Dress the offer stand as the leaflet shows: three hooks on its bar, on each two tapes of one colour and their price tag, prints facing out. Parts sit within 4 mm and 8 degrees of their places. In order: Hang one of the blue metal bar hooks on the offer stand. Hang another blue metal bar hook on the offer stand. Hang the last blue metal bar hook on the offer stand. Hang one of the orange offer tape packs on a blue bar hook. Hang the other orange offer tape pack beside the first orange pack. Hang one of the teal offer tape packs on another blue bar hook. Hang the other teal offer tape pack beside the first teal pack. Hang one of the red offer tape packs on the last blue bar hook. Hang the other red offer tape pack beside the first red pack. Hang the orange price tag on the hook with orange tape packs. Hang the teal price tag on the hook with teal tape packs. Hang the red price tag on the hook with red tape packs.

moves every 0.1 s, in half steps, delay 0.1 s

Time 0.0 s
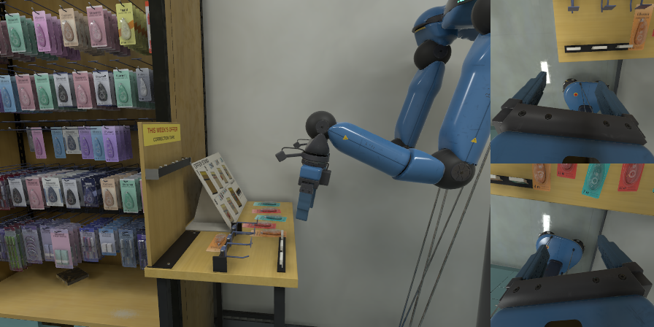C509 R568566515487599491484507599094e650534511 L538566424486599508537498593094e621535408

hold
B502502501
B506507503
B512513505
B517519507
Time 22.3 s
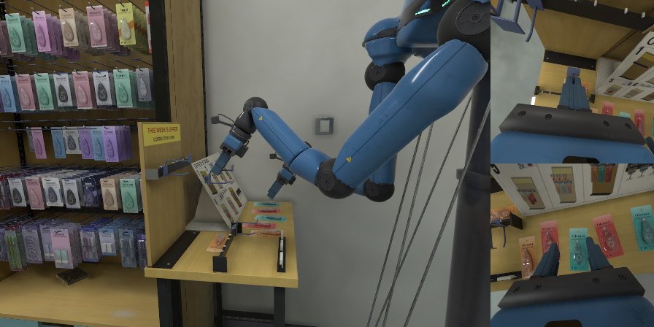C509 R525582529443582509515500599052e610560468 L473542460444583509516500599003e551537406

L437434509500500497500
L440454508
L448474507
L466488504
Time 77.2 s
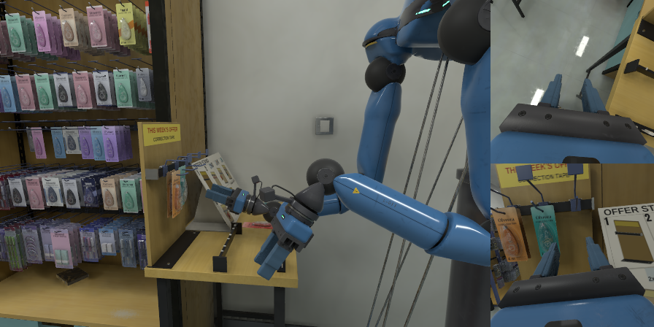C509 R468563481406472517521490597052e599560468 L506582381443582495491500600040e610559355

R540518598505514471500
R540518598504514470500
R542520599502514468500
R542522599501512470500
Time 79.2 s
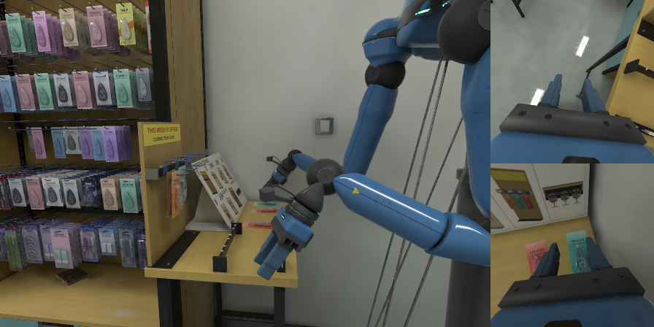C509 R524591579439576522522489597052e596556494 L506582381443582495491500600040e610559355

R538522510483496486500
R523514503489498491500
R511506499494498495500
R507504498
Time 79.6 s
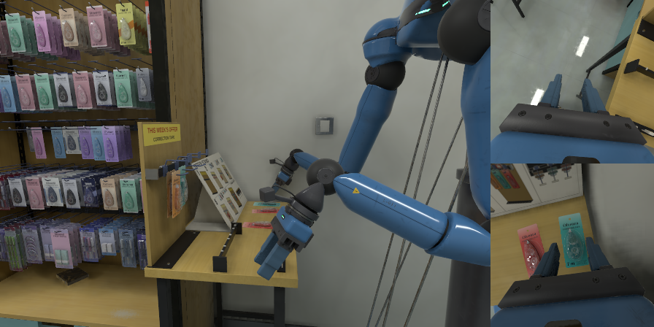C509 R531595581446583511519499598052e595553502 L506582381443582495491500600040e610559355

R503502500498500499500
hold
R500500500
hold
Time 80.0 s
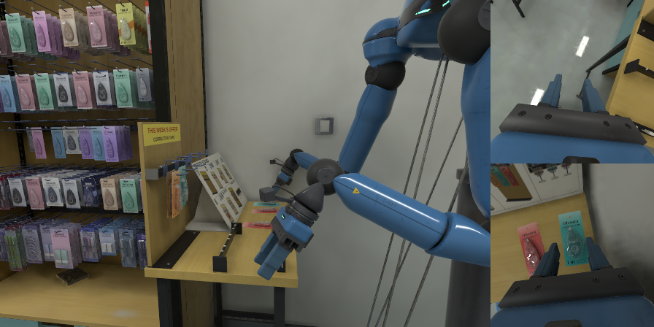C509 R532596581446584510518500598052e595553502 L506582381443582495491500600040e610559355

hold
hold
hold
R493512502
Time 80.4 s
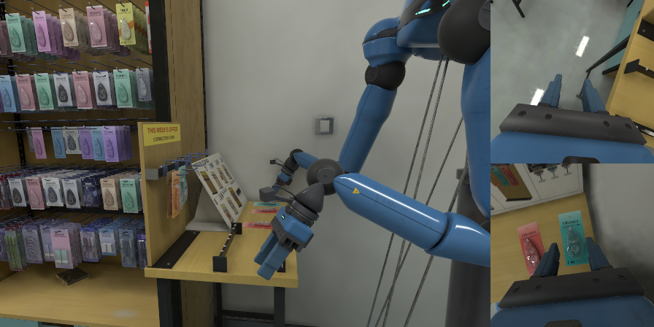C509 R532596581446584510518500598052e595553502 L506582381443582495491500600040e610559355

R486528502500500500497
R485536503
R489538504
R493530502
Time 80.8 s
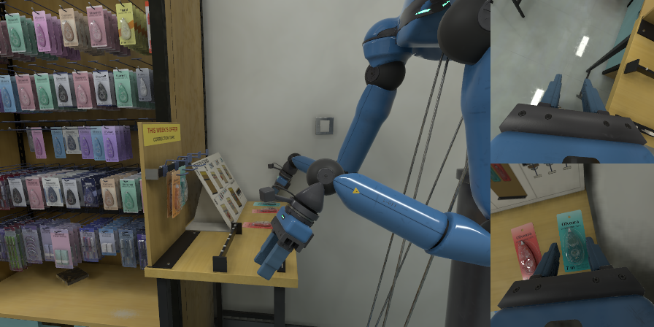C509 R529602582447584510518500598051e594552503 L506582381443582495491500600040e610559355

R498518499
R501508498
hold
R500500500
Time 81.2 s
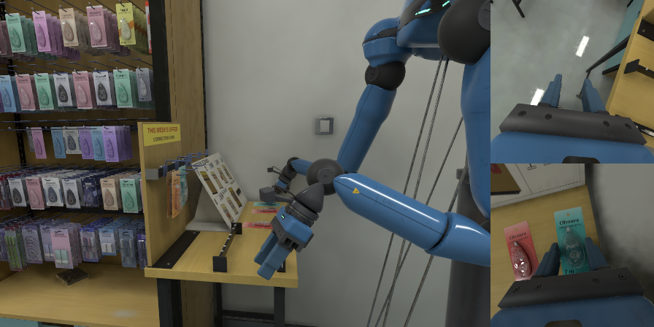C509 R529606582446584510518500598049e594552503 L506582381443582495491500600040e610559355

R500500500500500500460
R500500500500500500460
R500500500500500500460
hold
R500498500
R500498500500500500463
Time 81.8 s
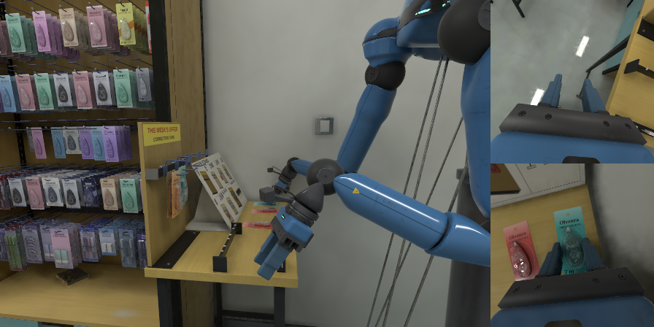C509 R529606582446584510518500598037e594552503 L506582381443582495491500600040e610559355

hold
hold
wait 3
R500482500
R497462500502500501500
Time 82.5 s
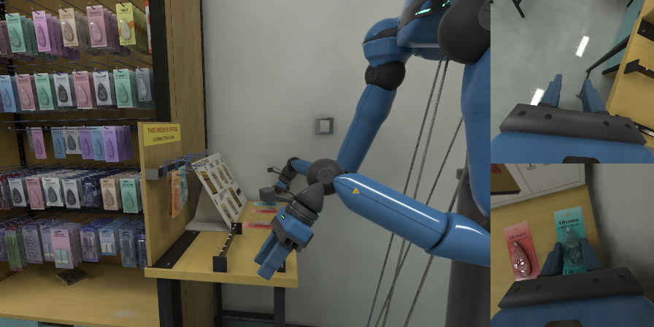C509 R528605582447584510518500598036e594552504 L506582381443582495491500600040e610559355

R480454497511500509500
R458450492520500516500
R446448475525500520500
R444446458527500524500
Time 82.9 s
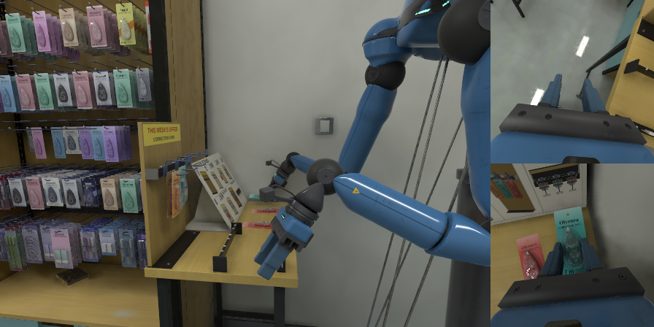C509 R524596581442579517519493598036e594553500 L506582381443582495491500600040e610559355

R446448439526498528500
R448450423523498529500
R453454414520496529500
R455456408518496529500
